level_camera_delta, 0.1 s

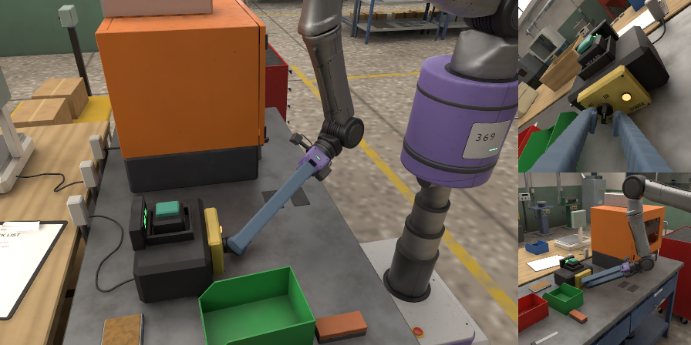R -47 645 679, -67 43 -61, -14 73 67, 31. Camera 700, 0 55 84, 100 0 0

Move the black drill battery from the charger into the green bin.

R502499502
